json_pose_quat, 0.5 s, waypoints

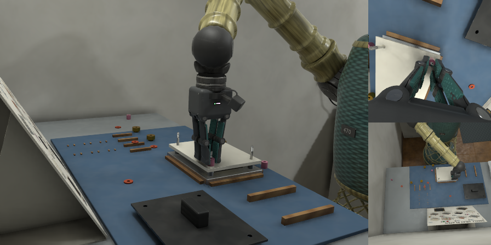R 702 163 68, 0 0 -100, 98 20 0, 14. Base. Camera 990 931 342, -28 -93 -24, -96 28 3
{"arm": {"position": [0.702, 0.163, 0.068], "rotation": [0.000, 0.631, 0.776, -0.003], "gripper": 0.014}, "base": [0.000, 0.000, 0.000]}

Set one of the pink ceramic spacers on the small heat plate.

{"arm": {"rotation": [-0.003, 0.631, 0.776, -0.002], "gripper": 0.024}}
